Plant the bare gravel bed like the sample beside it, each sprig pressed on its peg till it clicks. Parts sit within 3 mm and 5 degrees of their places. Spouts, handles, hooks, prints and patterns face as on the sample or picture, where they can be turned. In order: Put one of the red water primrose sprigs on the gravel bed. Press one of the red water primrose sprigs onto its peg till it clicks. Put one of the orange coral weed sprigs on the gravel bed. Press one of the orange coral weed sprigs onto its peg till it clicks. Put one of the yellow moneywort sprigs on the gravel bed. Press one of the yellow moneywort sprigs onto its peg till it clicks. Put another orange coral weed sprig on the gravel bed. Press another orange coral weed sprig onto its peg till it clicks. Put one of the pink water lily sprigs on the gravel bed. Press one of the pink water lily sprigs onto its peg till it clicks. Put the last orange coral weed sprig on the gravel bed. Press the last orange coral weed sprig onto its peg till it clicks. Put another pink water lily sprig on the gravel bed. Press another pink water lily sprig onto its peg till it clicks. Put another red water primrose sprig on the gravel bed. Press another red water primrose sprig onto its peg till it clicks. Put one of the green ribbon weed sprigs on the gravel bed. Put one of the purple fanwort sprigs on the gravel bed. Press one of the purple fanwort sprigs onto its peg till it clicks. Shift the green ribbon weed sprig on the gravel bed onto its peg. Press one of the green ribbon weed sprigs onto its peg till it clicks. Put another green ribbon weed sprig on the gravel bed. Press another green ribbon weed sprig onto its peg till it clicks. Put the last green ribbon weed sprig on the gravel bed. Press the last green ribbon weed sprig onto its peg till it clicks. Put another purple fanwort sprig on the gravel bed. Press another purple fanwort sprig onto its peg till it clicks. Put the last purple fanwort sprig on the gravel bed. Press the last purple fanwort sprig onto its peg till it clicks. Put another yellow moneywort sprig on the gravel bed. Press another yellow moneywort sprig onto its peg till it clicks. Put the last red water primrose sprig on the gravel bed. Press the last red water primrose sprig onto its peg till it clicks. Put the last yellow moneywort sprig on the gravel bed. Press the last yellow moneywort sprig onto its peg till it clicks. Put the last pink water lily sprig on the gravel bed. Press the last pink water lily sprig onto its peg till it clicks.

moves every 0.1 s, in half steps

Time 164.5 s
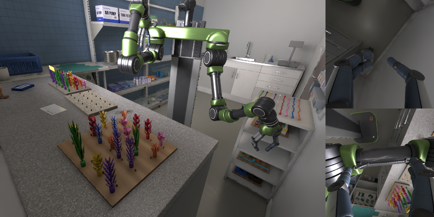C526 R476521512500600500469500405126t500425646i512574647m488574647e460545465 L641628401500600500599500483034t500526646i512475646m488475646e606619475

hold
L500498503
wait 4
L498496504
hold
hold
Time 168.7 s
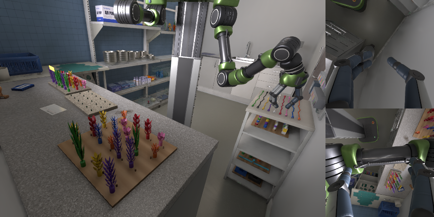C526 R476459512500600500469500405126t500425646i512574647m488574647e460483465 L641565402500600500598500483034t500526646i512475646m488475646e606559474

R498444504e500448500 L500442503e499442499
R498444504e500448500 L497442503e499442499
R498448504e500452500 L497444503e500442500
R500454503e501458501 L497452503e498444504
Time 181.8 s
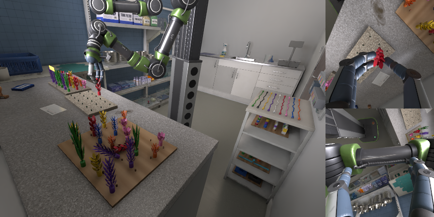C526 R443446561500600500409500458126t500425646i512574647m488574647e398470540 L423561437501600500491501400017t500518645i512484646m488484646e498550471

L392496599
L402504588
L417514575i500504499
L443530554
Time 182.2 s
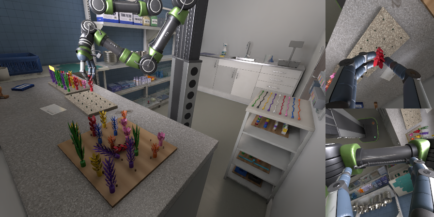C526 R443446561500600500409500458126t500425646i512574647m488574647e398470540 L407563450501600501491501400017t500517645i512484646m488483646e487545475

L467540532
L487540516
L497534505
L501524502
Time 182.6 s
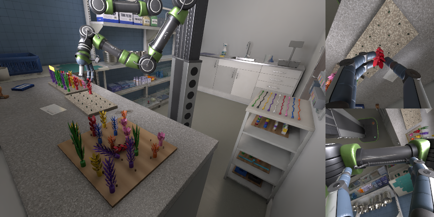C526 R443446561500600500409500458126t500425646i512574647m488574647e398470540 L404569453501600502491502400018t500518645i512484646m488483646e486545476

hold
L502508499
hold
hold
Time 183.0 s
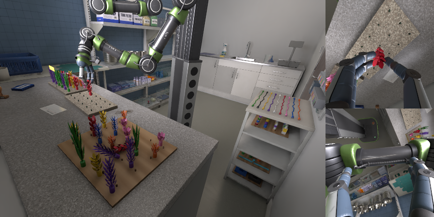C526 R443446561500600500409500458126t500425646i512574647m488574647e398470540 L404570453501600502491502400019t500519645i512483646m488483647e486545476

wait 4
L504498499
hold
hold
hold
L506522498498500504500
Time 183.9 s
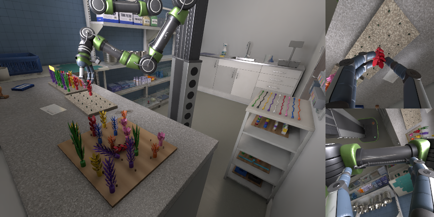C526 R443446561500600500409500458126t500425646i512574647m488574647e398470540 L404570453500600502491502400019t500519645i512483646m488482647e487545476

L507542496
L509550498498500504500
L504542499
L504532499
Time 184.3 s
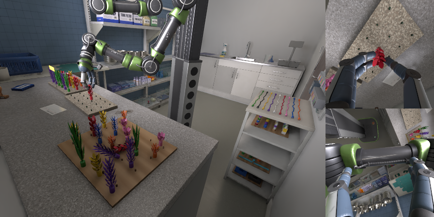C526 R443446561500600500409500458126t500425646i512574647m488574647e398470540 L405578452499600501491501400019t500519645i512483646m488482647e490547476

L503522500
hold
hold
hold
hold
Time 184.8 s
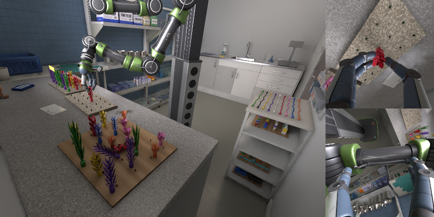C526 R443446561500600500409500458126t500425646i512574647m488574647e398470540 L405580453498600501491501400019t500519645i512483647m488482647e491547476

Lt500495498i500504499m500505498
L503500500t500498500i500501500m500502500
Lt500501500i500499500m500499500
Lt500502500i500498500m500498500
Lt500503500i500497500m500497500
Lt500504500i500496500m500496500
Li500496500m500496500
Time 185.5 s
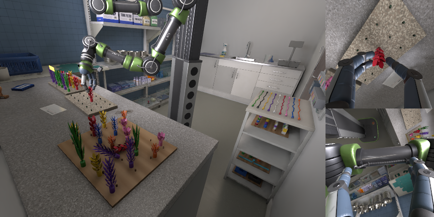C526 R443446561500600500409500458126t500425646i512574647m488574647e398470540 L405580453498600501491501400026t500522646i512480647m488479647e491547477

hold
hold
Li500499500
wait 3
L503486500
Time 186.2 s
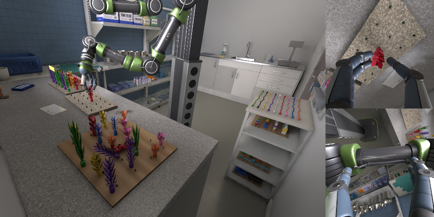C526 R443446561500600500409500458126t500425646i512574647m488574647e398470540 L405580453498600501491501400031t500524646i512477647m488476647e491548477

L503472500
L502460499
L502456499t500495500i500505500m500505500
L503464500499500498500t500494500m500506500
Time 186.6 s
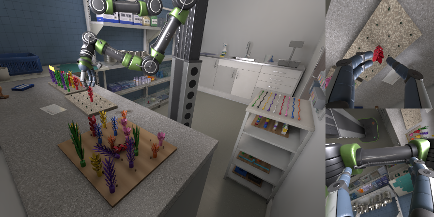C526 R443446561500600500409500458126t500425646i512574647m488574647e398470540 L405574452498600501491501400027t500522646i512479647m488478647e490547476

L503474500i500505500
L503484500t500494500i500506500m500506500
L503490500499500498500t500494500i500505500m500506500
Lt500494500i500505500m500506500
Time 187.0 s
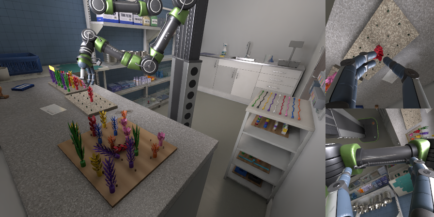C526 R443446561500600500409500458126t500425646i512574647m488574647e398470540 L405572452499600500491500400013t500515646i512485647m488485647e488546476

L501498502t500494500i500506500m500506500
L501502502t500494500i500506500m500506500
Lt500494500i500506500m500506500
L503504500t500494500i500506500m500506500
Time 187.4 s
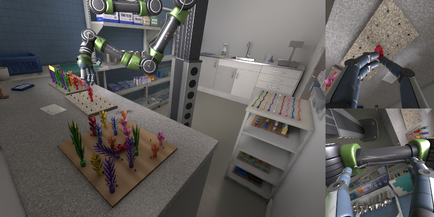C526 R443446561500600500409500458126t500425646i512574647m488574647e398470540 L405572453500600500491500400000t500508646i512491647m488492647e488546477

L503506500t500499499i500501499m500502499
L503508500t500495498i500504498m500504498
L503510500t500492496i500507497m500507497
L503516500t500489495i500509497m500509497
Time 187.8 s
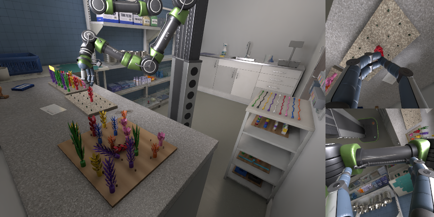C526 R443446561500600500409500458126t500425646i512574647m488574647e398470540 L405574453500600500491500400000t500504644i512495645m488496646e489546477

L503520500t500493497i500506498m500506498
L503524503t500499500i500501500m500501500
L503526503t500497499i500501499m500502499
Lt500494497i500504498m500505498
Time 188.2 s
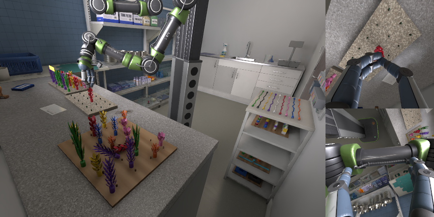C526 R443446562500600500409500458126t500425646i512574647m488574647e398470540 L405575453499600499491499400000t500503644i512496645m488497645e489547477

L504526502t500492496i500506497m500507497
Li500506498
hold
hold
hold
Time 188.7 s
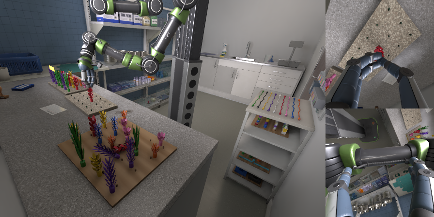C526 R443446562500600500409500458126t500425646i512574647m488574647e398470540 L405575453499600499491499400000t500503643i512496645m488497645e489547477

L504510502t500492497m500506498
L504494499t500499499i500499500m500499500
L509480492t500512501i500488501m500487501
L518470478t500519502i500480502m500481502
L535470451t500520502i500481501m500481501
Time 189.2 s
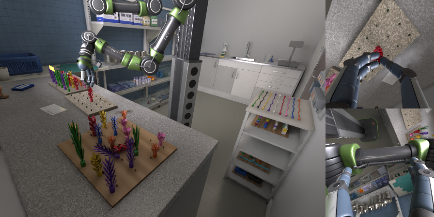C526 R442446561500600500409500458126t500425646i512574647m488574647e398470540 L405573452500600500491500400008t500513644i512488646m488488646e489547476

L555482424i500488501
L567494402
L574500388
L578504380t500501500
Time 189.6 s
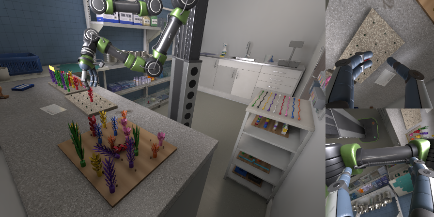C526 R443446561500600500409500458126t500425646i512574647m488574647e398470540 L415571438499600500491500400032t500525646i512476647m488476646e495549472

L578504377
L578506377
L579504379
L580504380
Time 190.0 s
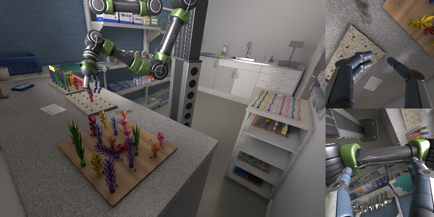C526 R443446561500600500409500458126t500425646i512574647m488574647e398470540 L426572419500600500491500400033t500526646i512476647m488476646e502551467

L581504377
L581504377
L579506379
L579504379
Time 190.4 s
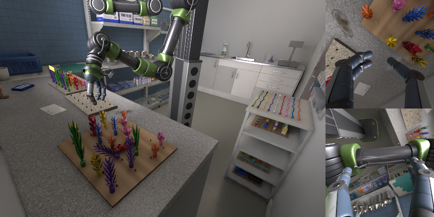C526 R443446561500600500409500458126t500425646i512574647m488574647e398470540 L439573399499600500491500400033t500526646i512476647m488476646e506551463

L579504379499502498500
L579504379
L579504379
L579504381
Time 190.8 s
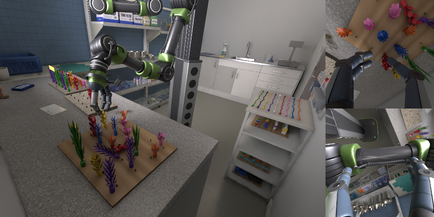C526 R443446561500600500409500458126t500425646i512574647m488574647e398470540 L451574380500600501490501401033t500526646i512476647m488476646e508550456

L575504387
L567512399
L555522416
L538534443
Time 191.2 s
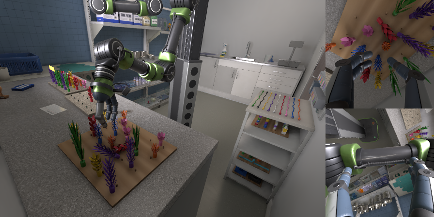C526 R443446561500600500409500458126t500425646i512574647m488574647e398470540 L461576363500600501490501401033t500526646i512476647m488476646e509548448

L523540468
L513538487
L506528498
L501518502
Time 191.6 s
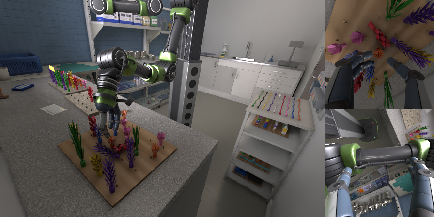C526 R443446561500600500409500458126t500425646i512574647m488574647e398470540 L464582359500600500490500401033t500526646i512476647m488476646e510548447

hold
hold
hold
hold
hold
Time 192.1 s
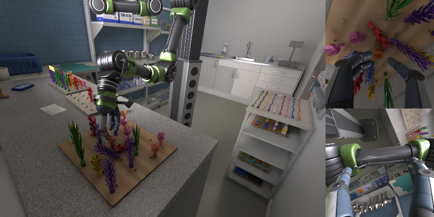C526 R443446561500600500409500458126t500425646i512574647m488574647e398470540 L464584359500600500490500401033t500526646i512476647m488476646e510548448

L503498503
hold
L502498506
hold
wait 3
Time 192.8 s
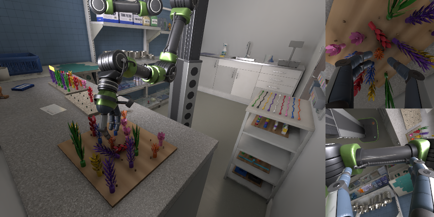C526 R443446561500600500409500458126t500425646i512574647m488574647e398470540 L464584359500600500490500401033t500526646i512476647m488476646e511548448

L500508503
L498518504
L498530504
L498532504t500496500i500504500m500504500
